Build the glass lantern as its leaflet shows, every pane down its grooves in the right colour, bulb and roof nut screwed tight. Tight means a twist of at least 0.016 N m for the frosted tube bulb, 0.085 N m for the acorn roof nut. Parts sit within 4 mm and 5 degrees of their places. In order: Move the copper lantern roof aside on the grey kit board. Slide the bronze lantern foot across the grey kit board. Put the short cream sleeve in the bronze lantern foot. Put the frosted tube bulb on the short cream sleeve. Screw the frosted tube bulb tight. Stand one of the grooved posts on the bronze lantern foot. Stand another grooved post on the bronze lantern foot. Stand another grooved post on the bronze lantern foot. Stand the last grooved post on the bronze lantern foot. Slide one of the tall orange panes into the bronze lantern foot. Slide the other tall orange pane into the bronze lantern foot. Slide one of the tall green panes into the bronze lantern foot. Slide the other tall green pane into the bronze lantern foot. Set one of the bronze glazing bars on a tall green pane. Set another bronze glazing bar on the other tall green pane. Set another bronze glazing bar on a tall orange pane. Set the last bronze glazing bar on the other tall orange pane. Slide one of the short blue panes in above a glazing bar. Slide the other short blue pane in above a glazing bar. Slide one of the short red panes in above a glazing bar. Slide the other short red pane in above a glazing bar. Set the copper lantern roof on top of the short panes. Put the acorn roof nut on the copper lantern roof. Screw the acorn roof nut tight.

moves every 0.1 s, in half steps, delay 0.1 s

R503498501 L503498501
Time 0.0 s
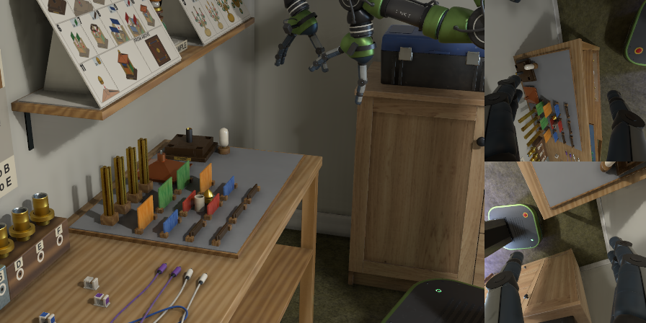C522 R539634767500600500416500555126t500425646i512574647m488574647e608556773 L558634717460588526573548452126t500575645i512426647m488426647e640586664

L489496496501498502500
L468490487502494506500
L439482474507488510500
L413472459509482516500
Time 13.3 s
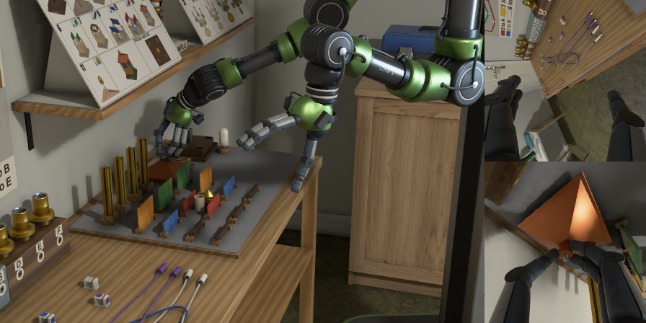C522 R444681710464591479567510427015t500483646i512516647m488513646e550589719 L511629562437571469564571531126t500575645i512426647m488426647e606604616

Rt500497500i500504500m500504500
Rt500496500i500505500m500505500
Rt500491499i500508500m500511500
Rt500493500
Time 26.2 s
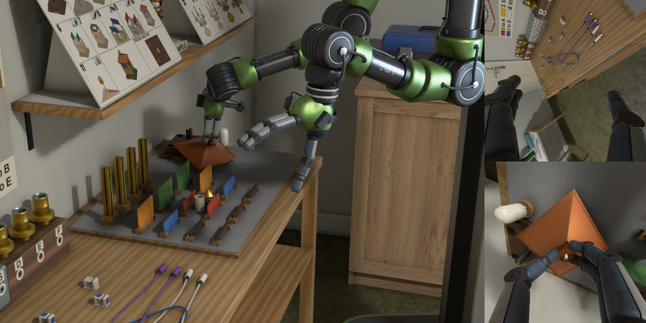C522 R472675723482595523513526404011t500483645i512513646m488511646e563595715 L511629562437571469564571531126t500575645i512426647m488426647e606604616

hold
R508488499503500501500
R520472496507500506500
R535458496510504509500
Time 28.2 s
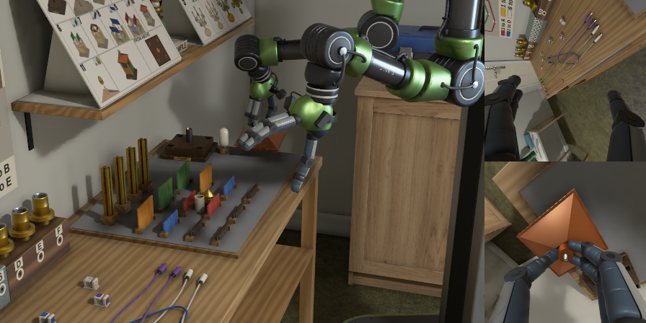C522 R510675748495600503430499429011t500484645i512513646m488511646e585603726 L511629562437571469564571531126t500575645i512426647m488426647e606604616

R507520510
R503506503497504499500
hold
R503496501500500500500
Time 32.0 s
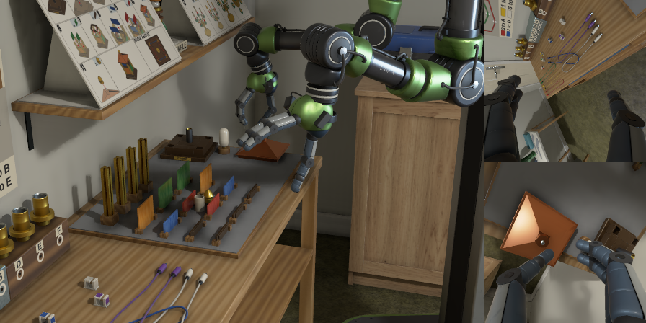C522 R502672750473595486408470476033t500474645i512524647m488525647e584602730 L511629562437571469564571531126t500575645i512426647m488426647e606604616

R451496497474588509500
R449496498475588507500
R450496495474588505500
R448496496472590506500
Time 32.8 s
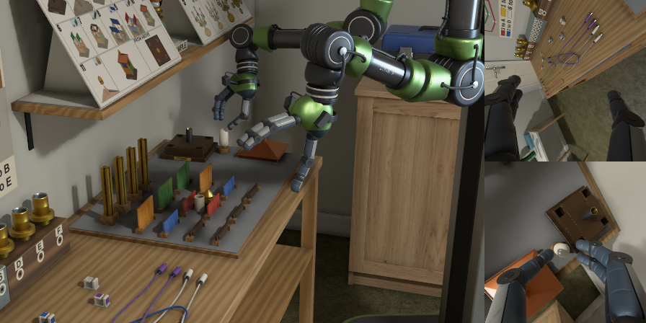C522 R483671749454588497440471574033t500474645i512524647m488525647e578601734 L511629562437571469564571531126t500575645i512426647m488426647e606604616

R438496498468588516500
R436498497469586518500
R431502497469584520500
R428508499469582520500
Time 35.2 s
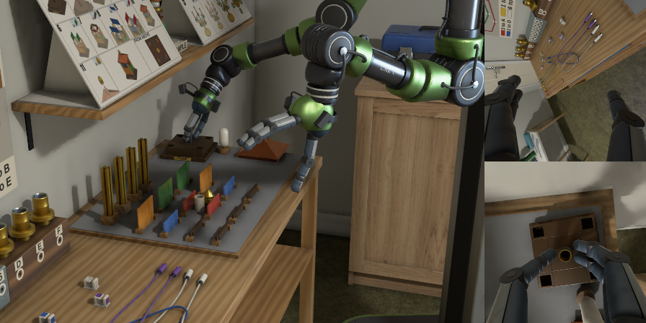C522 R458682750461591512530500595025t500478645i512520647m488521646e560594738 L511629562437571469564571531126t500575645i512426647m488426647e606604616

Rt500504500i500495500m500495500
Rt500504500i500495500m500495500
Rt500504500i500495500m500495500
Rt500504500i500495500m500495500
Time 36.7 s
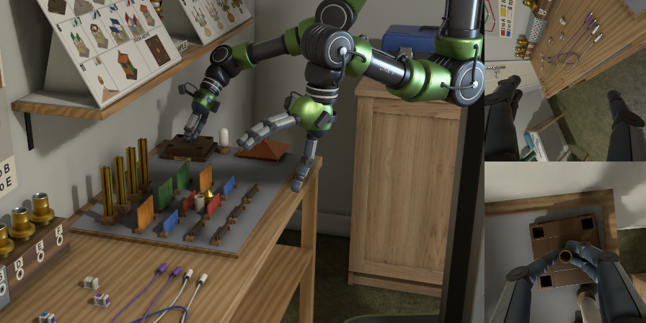C522 R458682750461592512530500595007t500486644i512510646m488512646e560594738 L511629562437571469564571531126t500575645i512426647m488426647e606604616

R492498462500504500500
R488496442500506500500t500516493i500487494m500485494
R485498426500506500500t500515493i500481491m500478491
R482500414498506501500t500514492i500476489
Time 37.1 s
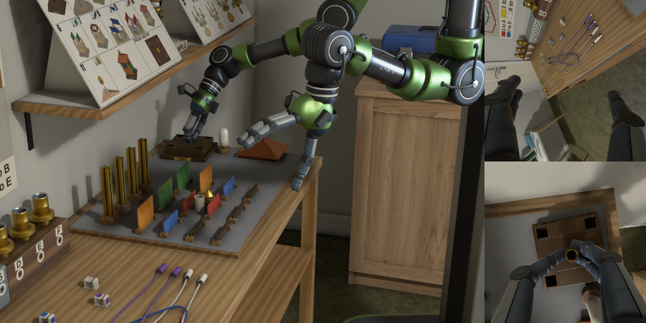C522 R457682747462591514533499594007t500494642i512516648m488520648e560594736 L511629563436571469564571531126t500575645i512426647m488426647e606604616

R481500410498506501500t500514491m500473489
R482500408498506501500t500514492i500475489
R483500411496506502500t500513492
R487500419496506502500
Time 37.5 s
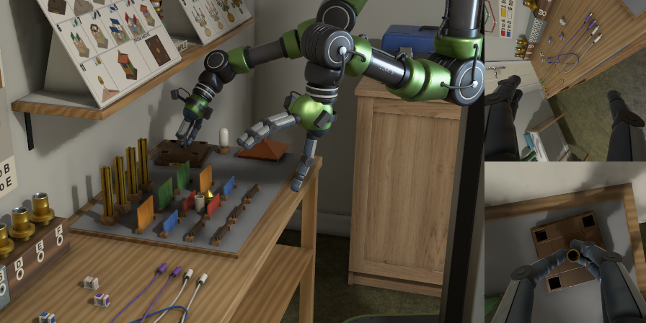C522 R453682734463591516537498593006t500495641i512516648m488521648e558594732 L511629563437571469564571531126t500575645i512426647m488426647e606604616

R490500430
R492500447t500512493
R497500462496502502500
R500500474
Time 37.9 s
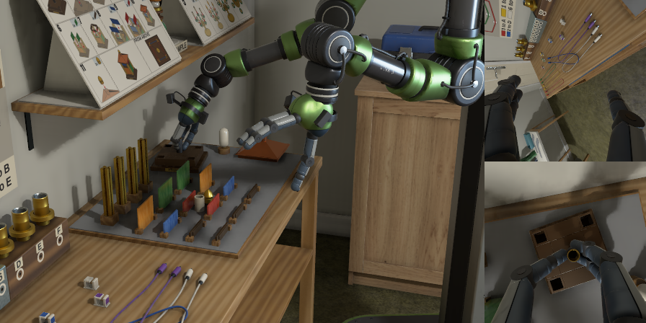C522 R451682727463591517539499592006t500496641i512516648m488522648e557593728 L511629563437571469564571531126t500575645i512426647m488426647e606604616

hold
hold
R498500470
R498500464496502500500
R497500462
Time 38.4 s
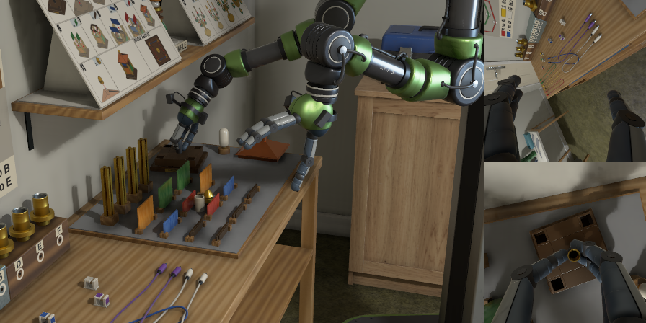C522 R451682726463591518540499592006t500497640i512517648m488522648e557593728 L511629563437571469564571531126t500575645i512426647m488426647e606604616

hold
hold
hold
R504500489
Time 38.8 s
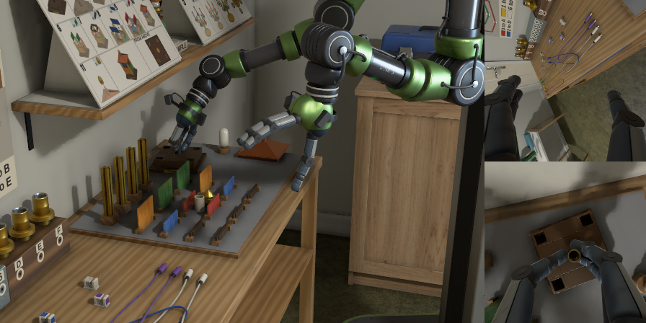C522 R451682724463591518541499591005t500497640i512516648m488522648e556592727 L511629563437571469564571531126t500575645i512426647m488426647e606604616

R507500501t500508495i500481492m500477492
R508500509t500503498i500493498m500492498
R508500514498500501500t500500499i500501500m500501500
R507500512t500499499i500503500m500504500
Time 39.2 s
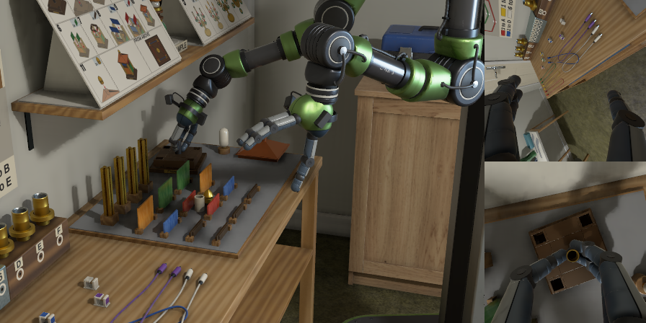C522 R451682725463591517540499591006t500495641i512515648m488521648e556593727 L511629562437571469564571531126t500575645i512426647m488426647e606604616

Rt500499500i500505500m500505500
Rt500498500i500506500m500506500
Rt500486503i500511499m500510500
R504500505t500482503i500507499m500506499
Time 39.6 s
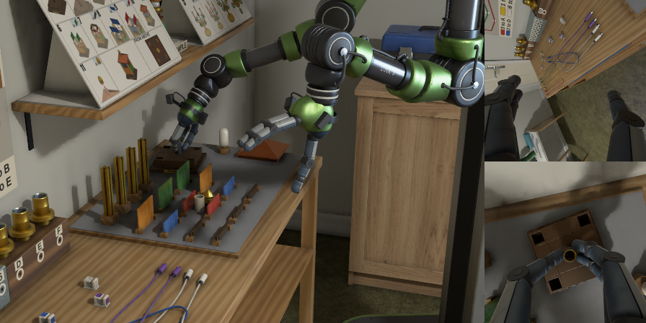C522 R451682725463591517540500592015t500490642i512520648m488525648e557593728 L511629562437571469564571531126t500575645i512426647m488426647e606604616

Rt500481503i500504499
Rt500491502i500500499m500501499
Rt500498501
Rm500499500
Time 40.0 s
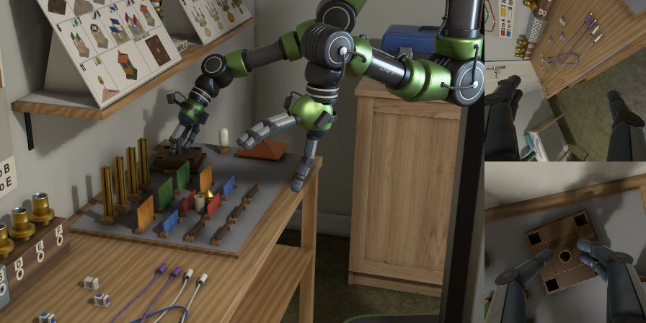C522 R452682727463591517541500591039t500472645i512526647m488530647e557593728 L511629562437571469564571531126t500575645i512426647m488426647e606604616

Rt500502500m500498500
R504498498m500497500
Rm500497500
Rm500496500
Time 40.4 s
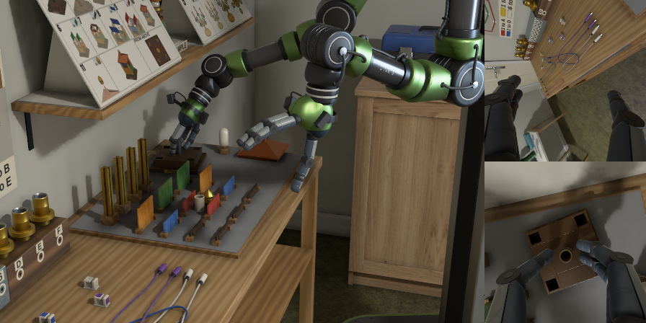C522 R452682726463591517541500591036t500474645i512525647m488528647e558593728 L511629562437571469564571531126t500575645i512426647m488426647e606604616

hold
hold
R519486498503496501500
R536476498509486501500
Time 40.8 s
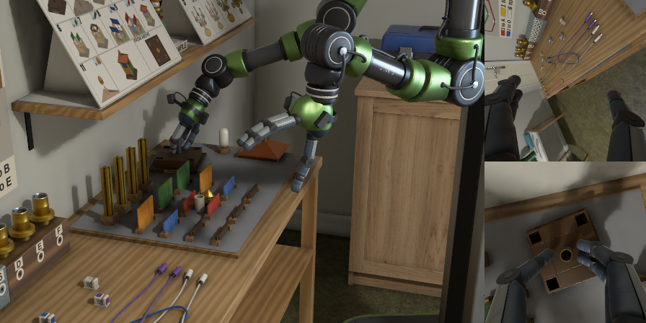C522 R452682726463591517541500591034t500474645i512525647m488525647e558593728 L511629562437571469564571531126t500575645i512426647m488426647e606604616

R560474494521462498500
R572482491534434494500
R573496488544408490500
R564506487548390486500
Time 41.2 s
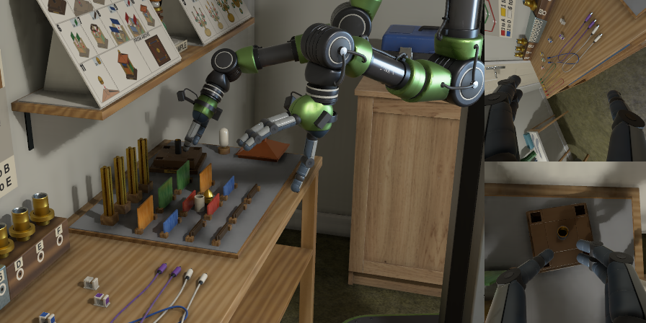C522 R461679725460590519517487598034t500474645i512525647m488525647e567598727 L511629562437571469564571531126t500575645i512426647m488426647e606604616

R554516488548380486500
R544518490546376486500
R538520492543374488500
R532516493542372491500
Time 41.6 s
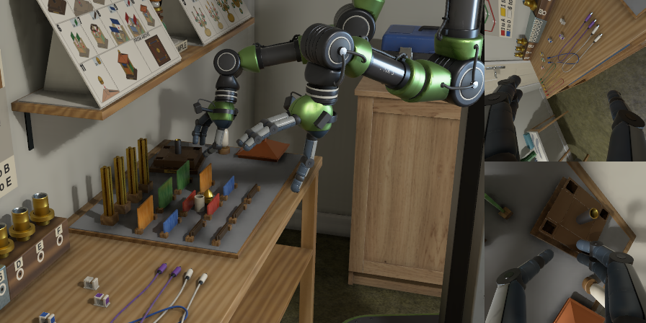C522 R470681723454588515451461578034t500474645i512525647m488525647e570599726 L511629562437571469564570531126t500575645i512426647m488426647e606604616

R526512495538372492500
R522510495535370491500
R516508497534370492500
R512508497533370490500
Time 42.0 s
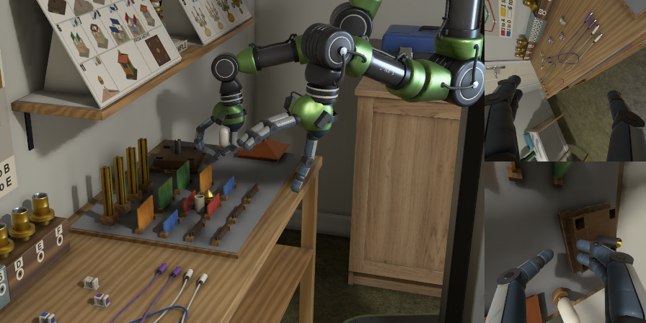C522 R474683721453588498413453514034t500474645i512525647m488525647e567598725 L511629562437571469564571531126t500575645i512426647m488426647e606604616

R506506499534370492500
R502504499534370492500
R497498499537372490500
R493494499540372487500
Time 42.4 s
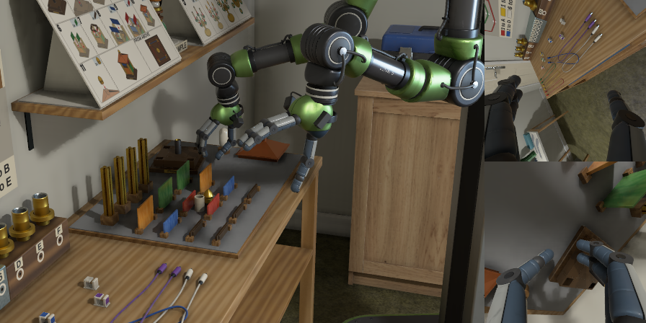C522 R475685721464592483429462441034t500474645i512525647m488525647e564596724 L511629562437571469564571531126t500575645i512426647m488426647e606604616

R487488501544374485500
R483482501546374485500
R477476503547376482500
R473472503549376481500
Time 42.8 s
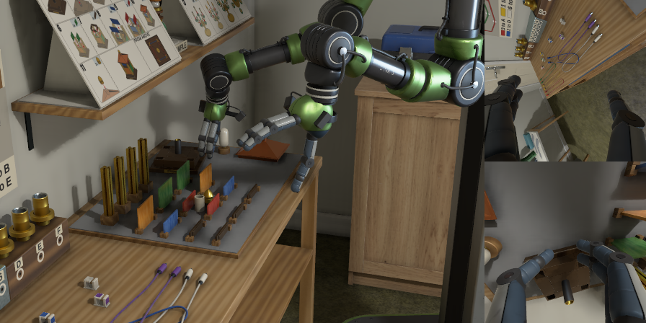C522 R473683721484598488488486402034t500474645i512525647m488525647e560594721 L511629562437571469564571531126t500575645i512426647m488426647e606604616

R465466504548378479500
R459462507552378480500
R454458509555380481500
R448456510559382485500
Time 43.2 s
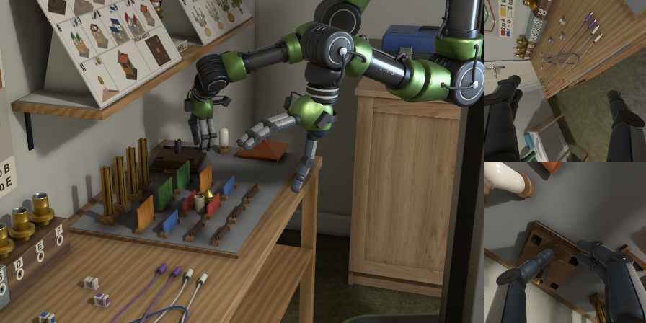C522 R467678722498599511556510418034t500474645i512525647m488525647e557593717 L511629562437571469564571531126t500575645i512426647m488426647e606604616

R442462512558388492500
R442474512554396499500
R451494512542418501500
R465510509530442504500
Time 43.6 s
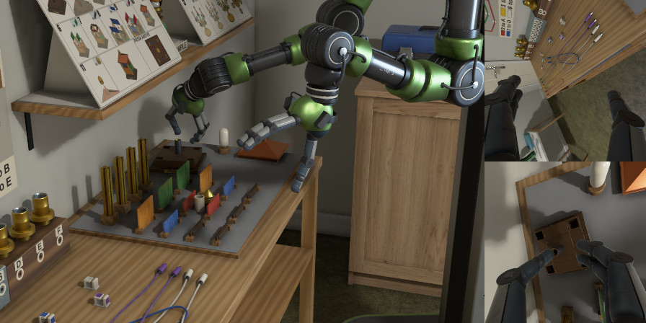C522 R456672725487591539594524474034t500474645i512525647m488525647e559594716 L511629562437571469564571531126t500575645i512426647m488426647e606604616

R481514506517468504500
hold
R499502503
hold
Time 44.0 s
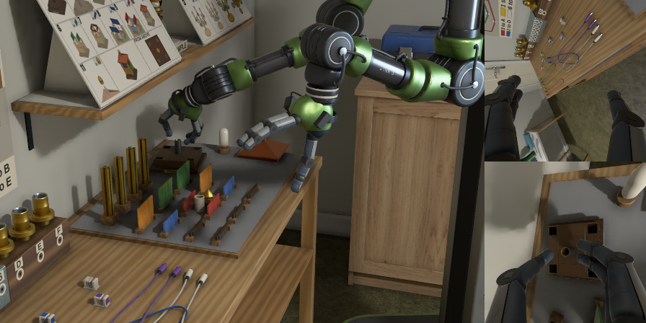C522 R452674726478587545596527495034t500474645i512525647m488525647e559594716 L511629562437571469564571531126t500575645i512426647m488426647e606604616

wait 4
R503498503
hold
hold
hold
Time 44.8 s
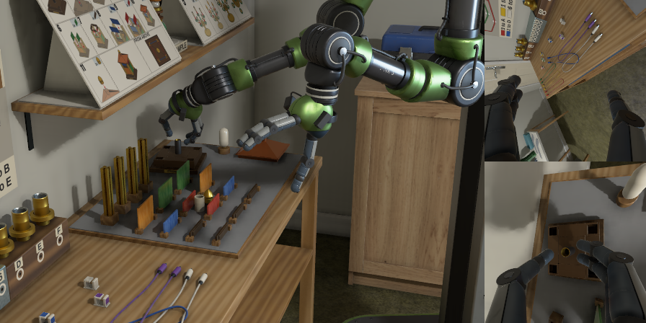C522 R453674726478587545596527495034t500474645i512525647m488525647e559594717 L511629562437571469564571531126t500575645i512426647m488426647e606604616

R499516503498500494500
R494532502495498489500
R493542503495498485500
R493540503495498485500
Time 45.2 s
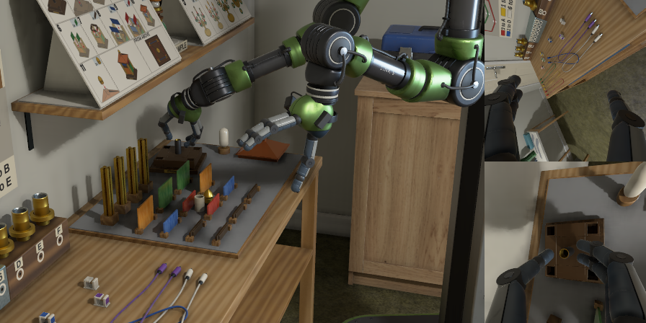C522 R452677726481588543597524496034t500474645i512525647m488525647e556592716 L511629562437571469564571531126t500575645i512426647m488426647e606604616

R496526502495500489500
hold
R503502501
Rt500504500i500496500m500496500
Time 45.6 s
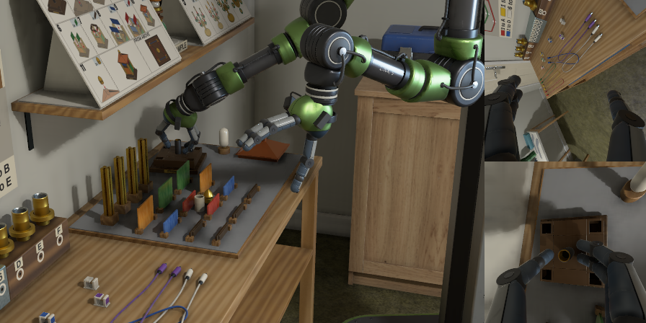C522 R451681726486590541598518495034t500474645i512525647m488524646e548587716 L511629562437571469564571531126t500575645i512426647m488426647e606604616

Ri500495500m500496500
Rt500505500i500495500m500496500
Rt500505500i500495500m500496500
Rt500504500i500495500m500496501
